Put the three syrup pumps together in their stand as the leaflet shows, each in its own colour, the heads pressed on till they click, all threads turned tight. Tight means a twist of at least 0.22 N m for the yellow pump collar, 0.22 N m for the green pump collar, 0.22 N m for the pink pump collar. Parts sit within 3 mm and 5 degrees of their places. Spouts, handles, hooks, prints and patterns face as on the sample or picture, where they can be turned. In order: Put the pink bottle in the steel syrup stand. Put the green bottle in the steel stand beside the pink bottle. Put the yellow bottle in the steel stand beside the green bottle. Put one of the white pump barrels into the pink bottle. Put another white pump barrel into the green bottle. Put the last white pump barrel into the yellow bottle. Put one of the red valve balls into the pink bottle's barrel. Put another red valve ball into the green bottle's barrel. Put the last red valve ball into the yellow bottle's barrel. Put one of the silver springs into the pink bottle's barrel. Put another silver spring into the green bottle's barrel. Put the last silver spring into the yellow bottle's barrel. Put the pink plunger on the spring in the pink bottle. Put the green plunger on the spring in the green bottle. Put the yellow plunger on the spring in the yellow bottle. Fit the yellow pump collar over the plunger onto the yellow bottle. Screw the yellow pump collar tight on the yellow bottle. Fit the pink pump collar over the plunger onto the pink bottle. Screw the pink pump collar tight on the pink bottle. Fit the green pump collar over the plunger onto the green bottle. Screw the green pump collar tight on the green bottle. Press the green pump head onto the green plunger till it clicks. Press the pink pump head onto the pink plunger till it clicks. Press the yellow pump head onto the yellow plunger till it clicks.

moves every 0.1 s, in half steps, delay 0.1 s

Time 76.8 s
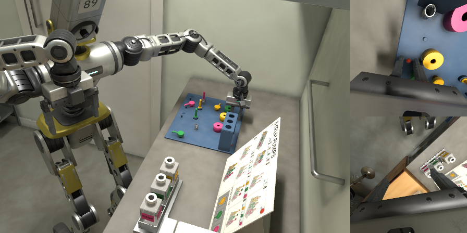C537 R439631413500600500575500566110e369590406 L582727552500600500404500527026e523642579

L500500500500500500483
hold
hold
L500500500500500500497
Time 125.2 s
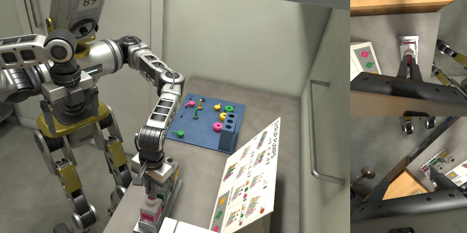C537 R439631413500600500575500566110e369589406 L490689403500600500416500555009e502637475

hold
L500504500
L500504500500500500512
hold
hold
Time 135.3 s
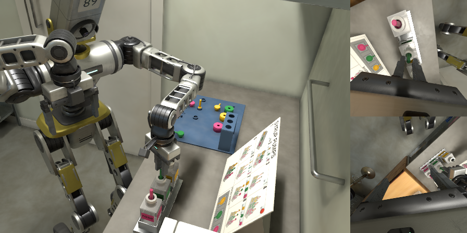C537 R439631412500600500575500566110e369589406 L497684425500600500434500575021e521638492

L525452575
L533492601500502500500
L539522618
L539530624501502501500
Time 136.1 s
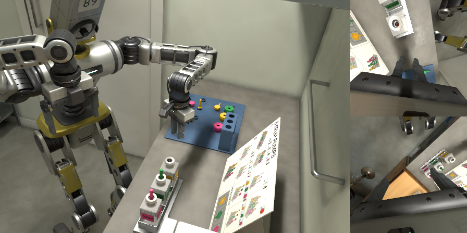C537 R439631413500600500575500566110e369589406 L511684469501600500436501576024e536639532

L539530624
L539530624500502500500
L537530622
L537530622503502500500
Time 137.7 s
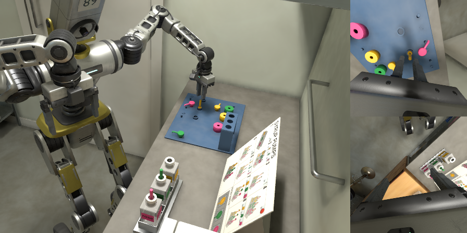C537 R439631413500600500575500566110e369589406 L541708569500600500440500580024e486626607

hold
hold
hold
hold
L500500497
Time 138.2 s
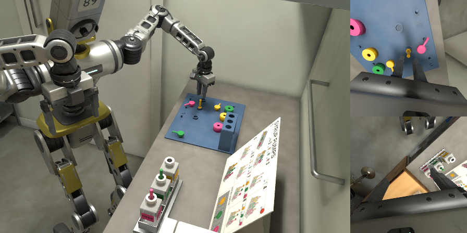C537 R439631413500600500575500566110e369589406 L541708570500600500440500580024e485626607

hold
L501500499
hold
hold
L500526500e507510499
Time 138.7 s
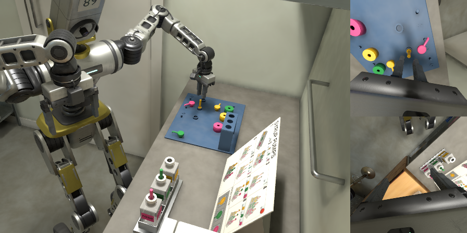C537 R439631413500600500575500566110e369589406 L541708570500600500440500580024e486626607

L500552500e516512496
L500554500e523512492
L499542501e519508493
L500522500
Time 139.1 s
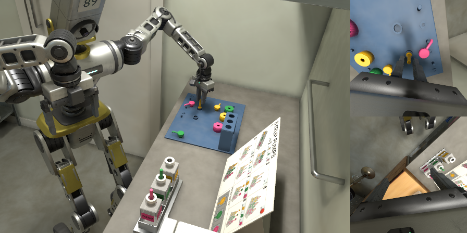C537 R440631413500600500575500566110e369590406 L541717570500600500440500580024e489628606

L500508500
hold
L499500501500500500484
hold
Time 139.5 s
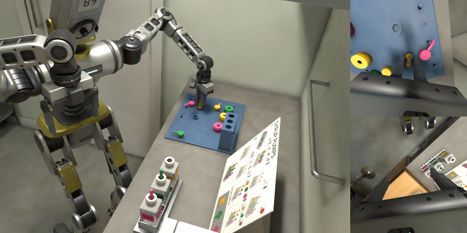C537 R439631413500600500575500566110e369589406 L541719570500600500440500580024e490628606

hold
hold
hold
L500500500500500500497
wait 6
L500470500
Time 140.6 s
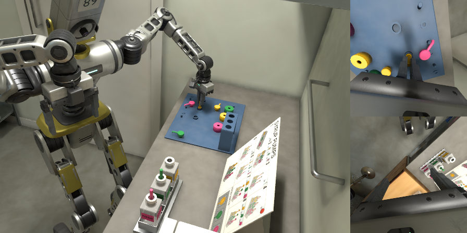C537 R439631413500600500575500566110e369589406 L541719570500600500440500580009e490628606

L497442489
L484440449500502500500e491496503
L471452403501504501500e523506492
L466460380501506501500e546510481
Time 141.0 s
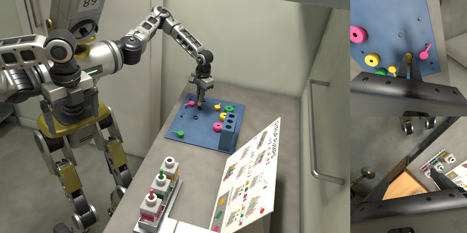C537 R439631413500600500575500566110e369590406 L539709563500600500441500580009e487627607

L464466376500506500500e560514473
L460468375500506500500e570524466
L463466375
L463468375499504501500
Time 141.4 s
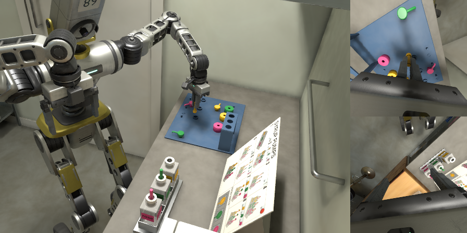C537 R439631413500600500575500566110e369589406 L531701535501600501444500583009e500630601

L461468376499506501500
L461466376500506500500
L461466376500504500500
L463466375499504501500
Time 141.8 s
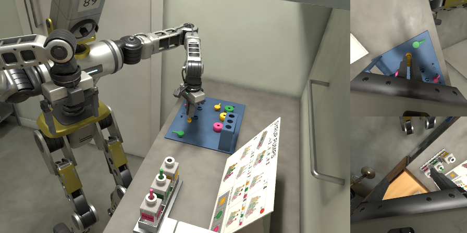C537 R439631413500600500575500566110e369589406 L523694509500600501448500585009e520636584

L463468375499506501500
L462468373e547504352
L462466373500506500500e531494351
L461466376499506499500e514488356
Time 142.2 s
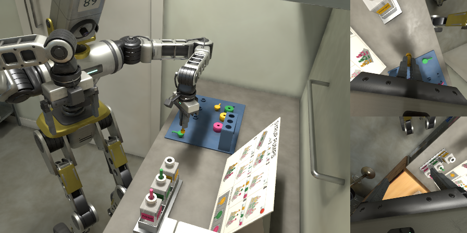C537 R440631413500600500575500566110e369589406 L515687481500600501450499587009e534640554

L461468376497506500500
L461468376499506501500
L464470385500506500500
L472482410
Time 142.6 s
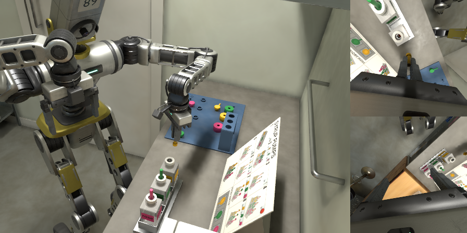C537 R439631413500600500575500566110e369589406 L507679455500600501454499589009e535637524

L481494440
L492500472497502500500
hold
hold
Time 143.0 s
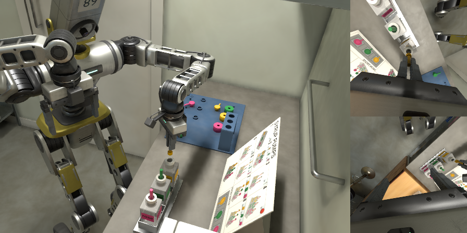C537 R439631412500600500575500566110e369589406 L504678444500600500455500590009e531636509

hold
L500522500
L500542500
L500544500
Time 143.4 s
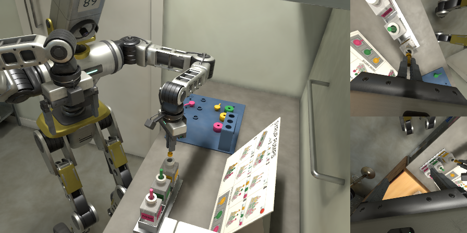C537 R439631413500600500575500566110e369589406 L504681444500600500456500590009e531636510

L500536500
L500532500
L500528500
L500520500
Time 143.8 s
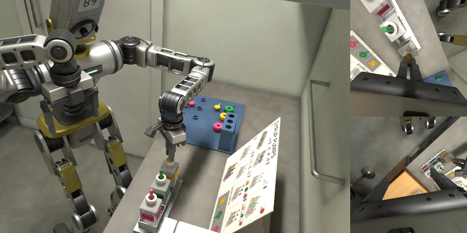C537 R439631413500600500575500566110e369589406 L504688444500600500456500590009e531640510

hold
hold
hold
L500504500501500501512
hold
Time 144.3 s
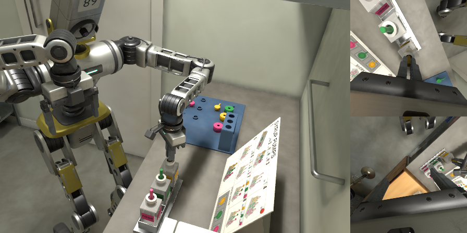C537 R439631413500600500575500566110e369589406 L504690444500600500456501590009e531641510

hold
hold
L500484500
L500456500
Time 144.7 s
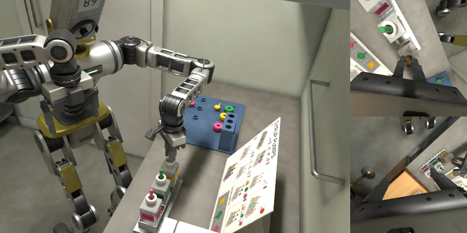C537 R439631413500600500575500566110e369589406 L504690444500600500456500590021e531642510

L512452521499494499537
L537472559499482499500
L559496593500472500500
L570508608501468501500
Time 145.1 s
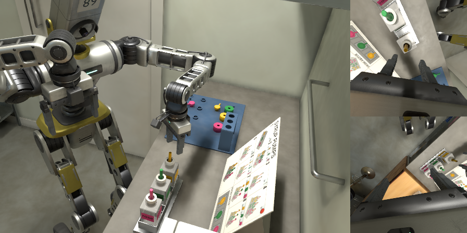C537 R439631412500600500575500566110e369589406 L509683452500600499448501585058e533638516

L571512612501466501500
L570514613500466500500
L570514613500466500500
L570514613503466500500
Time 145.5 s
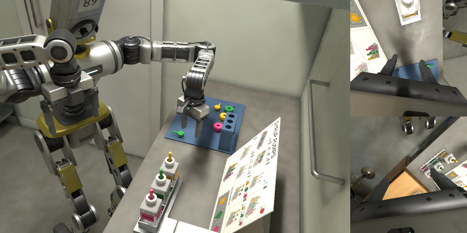C537 R439631413500600500575500566110e369589406 L524685476500600499428501570058e536640544

L570512613503466500500
L571512612500466500500
L573514613500466500500
L573514613501466499500
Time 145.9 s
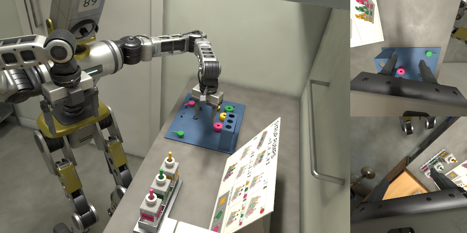C537 R439631413500600500575500566110e369589406 L539688501500600499413500549058e529639570

L570516613501464499500
L570518610500460500500
L567534607500464500500
L563556600500474500500
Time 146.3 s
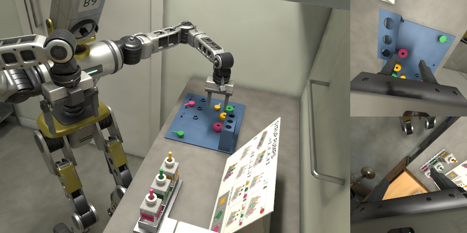C537 R439631413500600500575500566110e369589406 L554692525500600499403500523058e518635586

L558574592501480499500e484500518
L552586580501480499500e496504507
L543580565501480499500e503504500
L530562549501486499500e506504494
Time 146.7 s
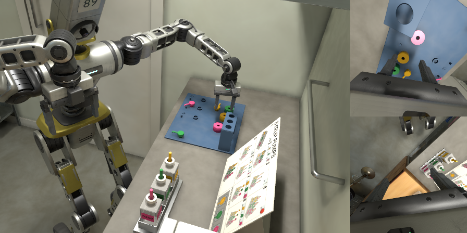C537 R439631413500600500575500566110e369590406 L566708545500600500400500507058e514634591

L518538527500492500500
L507516510
hold
hold
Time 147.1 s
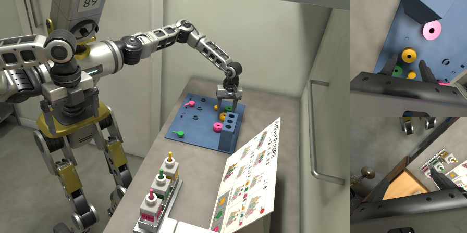C537 R439631413500600500575500566110e369590406 L569715550500600500400500501058e515635590

hold
hold
L500526500
L497552500
L497556500
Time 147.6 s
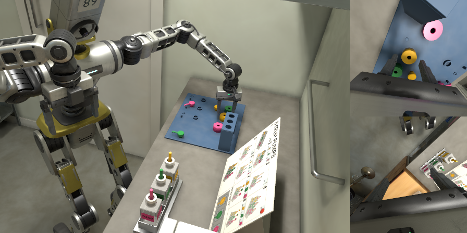C537 R439631413500600500575500566110e369590406 L569719550500600500400500501058e515635589

L500542500
L500522500
hold
L500500500
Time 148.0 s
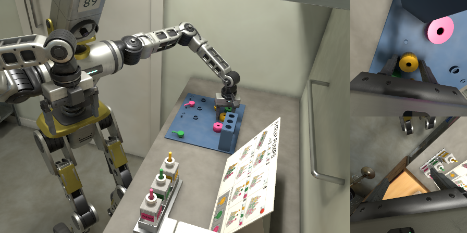C537 R439631413500600500575500566110e369590406 L569726550500600500400500501058e517637587

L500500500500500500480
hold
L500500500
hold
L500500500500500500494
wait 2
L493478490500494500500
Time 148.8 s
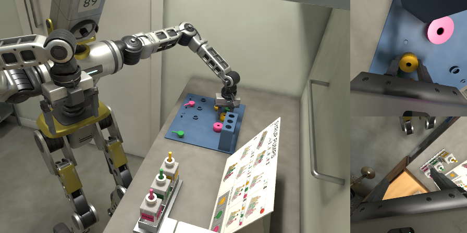C537 R439631413500600500575500566110e369590406 L569726550500600500400500501042e517637587

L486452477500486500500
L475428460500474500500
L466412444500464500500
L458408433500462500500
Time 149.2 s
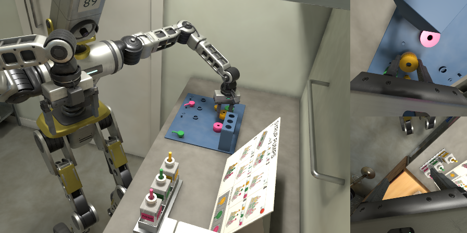C537 R439631413500600500575500566110e369590406 L566717545500600500400500491042e515635589

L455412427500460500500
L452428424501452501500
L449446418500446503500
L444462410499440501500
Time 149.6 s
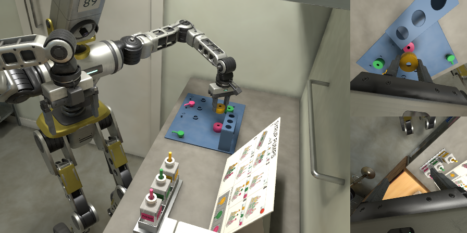C537 R439631413500600500575500566110e369590406 L557699530501600500408501460042e516635588

L440472403500436500500
L437476400500436500500
L438478398500436500500e547508427
L438476398499434501500e546502417
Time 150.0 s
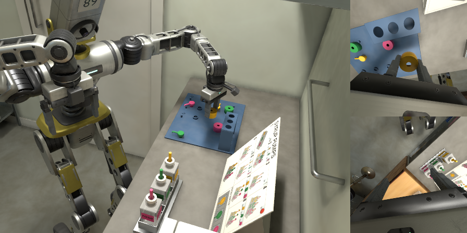C537 R439631413500600500575500566110e369590406 L544692509500600500435501424042e524638578

L436476398499434501500e541502407
L436476398500434500500e537502400
L436476398500434500500
L437476400500434500500
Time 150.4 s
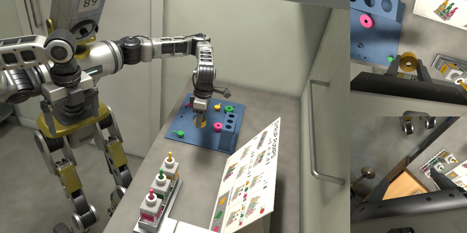C537 R439631413500600500575500566110e369590406 L530687487500600500477500403042e533638559

L437476397499434501500
L437476397499434501500
L436476398500436500500
L438476401500438500500
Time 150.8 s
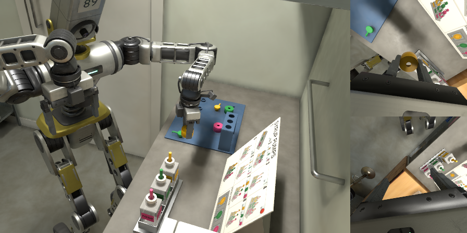C537 R440631413500600500575500566110e369590406 L517681465500600500526500403042e536637533

L442480408497442500500
L458490433497456500500
L475502460500472500500
L489504483
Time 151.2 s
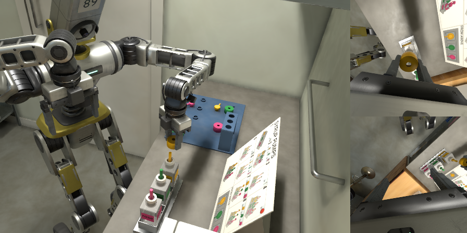C537 R439631412500600500575500566110e369590406 L505677446500600500562500421042e532635512

hold
hold
hold
L500522500
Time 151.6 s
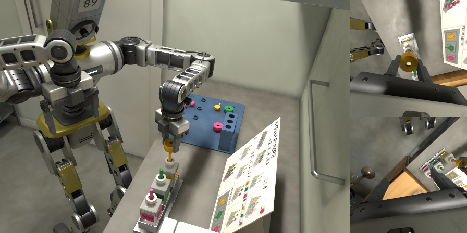C537 R439631413500600500575500566110e369590406 L504678444500600500566500425042e531635509

L497542500
L499550501
L500546500
L500542500
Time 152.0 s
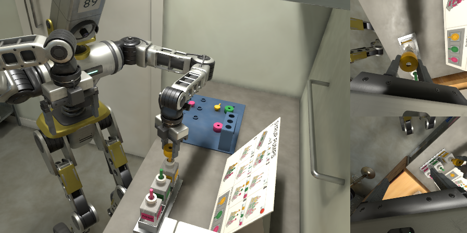C537 R439631413500600500575500566110e369590406 L503685444500600501566501425042e531639510

L500538500
L501534501
L501530501499506499500
L500518500499544499500
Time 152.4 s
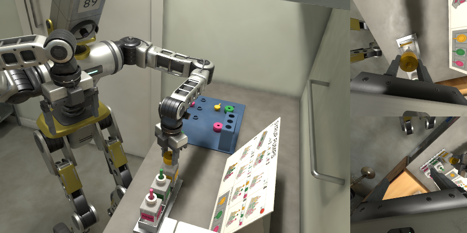C537 R439631413500600500575500566110e369590406 L504693444500600501566501425042e531643510

L500506500500584500500
L501506501500604500500
L501506501500610500500
L501506501500610500500e500494500
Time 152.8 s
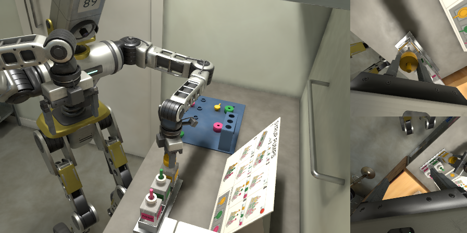C537 R439631413500600500575500566110e369590406 L504695444500600500521500402042e531643511

L500506500500610500500
L501506501500610500500
L501506501500610500500
L501506501500610500500
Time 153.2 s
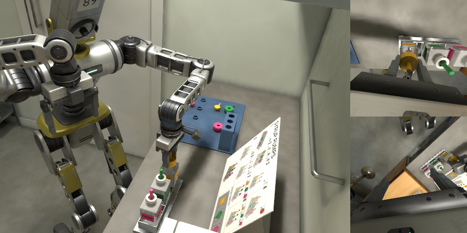C537 R439631413500600500575500566110e369589406 L504695444500600500443500418042e531642511

L500506500500610500500
L501506499500610500500
L501506499500610500500
L500506500500610500500
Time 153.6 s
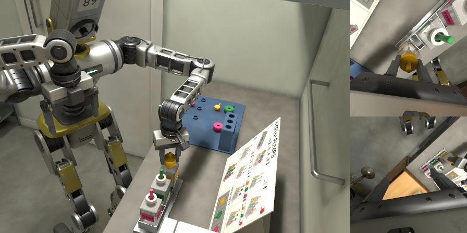C537 R439631413500600500575500566110e369589406 L504695444500600500401500484042e531641511

L500506500500610500500
L501506499500610500500
L501506499500610500500
L500506500500610500500e501490501
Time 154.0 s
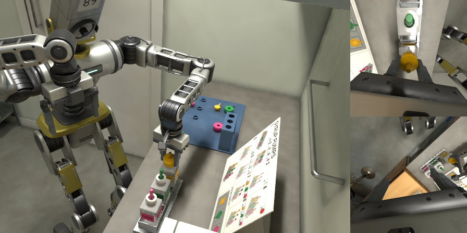C537 R439631413500600500575500566110e369589406 L504695444500600500420500560042e531641511

L500506500500610500500
L500506500500610500500
L500506500500610500500
L500506500500608500500
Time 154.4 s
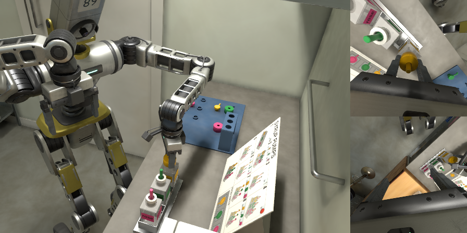C537 R439631413500600500575500566110e369589406 L504695444500600500488500599042e531640511

L500506500500608500500
L500506500500610500500
L500506500500610500500
L500506500500610500500
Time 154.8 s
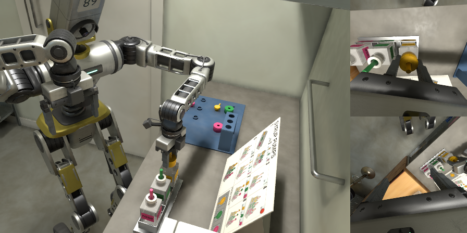C537 R439631413500600500575500566110e369589406 L504695444500600500563500578042e531639511

L500506500500610500500
L500506500500610500500
L500506500500602500500
L500506500500566500500
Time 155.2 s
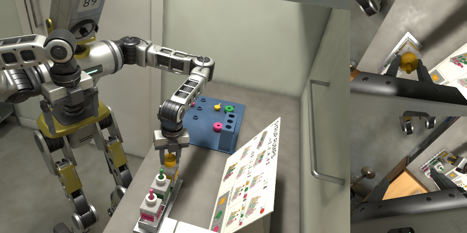C537 R439631413500600500575500566110e369589406 L504696444500600500600500508042e531639511

hold
hold
hold
L500506500500458500510
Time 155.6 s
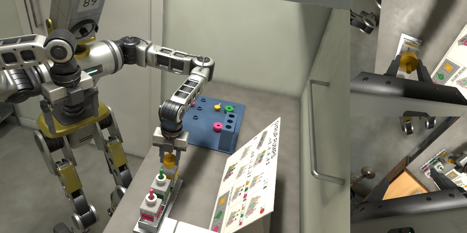C537 R439631413500600500575500566110e369589406 L504696444500600500598500480042e531639510

L500504500500414500500e500498500
L500502500500396500500
L499498501499396499500
L500498503500396500500
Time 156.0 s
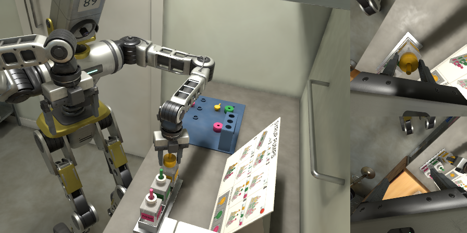C537 R440631413500600500575500566110e369589406 L504696444500600500596500529052e531639510

L500498500500396500500
L500500500500394500500
L500500500500394500500
L500500500500396500500
